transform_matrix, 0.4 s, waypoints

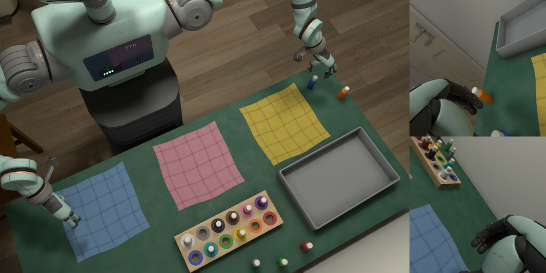R 385 -306 172, 0 0 -100, 97 26 0, 36, tips 13 15 104, 18 64 105, 3 64 105. L 290 617 127, 0 -1 -100, -72 -69 1, 46, tips 13 -10 105, 17 -68 106, 4 -69 105. Base. Camera 682 -45 1152, -32 17 -93, 45 89 1
right matrix: -0.260 0.965 -0.002 0.385 0.965 0.260 -0.004 -0.306 -0.003 -0.003 -1.000 0.172; gripper: 0.036; thumb: 0.013 0.015 0.104; index: 0.018 0.064 0.105; middle: 0.003 0.064 0.105
left matrix: 0.692 -0.722 0.002 0.290 -0.722 -0.692 -0.010 0.617 0.009 0.006 -1.000 0.127; gripper: 0.046; thumb: 0.013 -0.010 0.105; index: 0.017 -0.068 0.106; middle: 0.004 -0.069 0.105
base: 0.000 0.000 0.000

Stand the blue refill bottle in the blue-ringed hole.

right matrix: -0.260 0.966 -0.002 0.386 0.966 0.260 -0.003 -0.305 -0.003 -0.003 -1.000 0.172; gripper: 0.037; thumb: 0.013 0.014 0.105
left matrix: 0.708 -0.706 0.005 0.282 -0.706 -0.708 -0.004 0.632 0.006 -0.001 -1.000 0.103
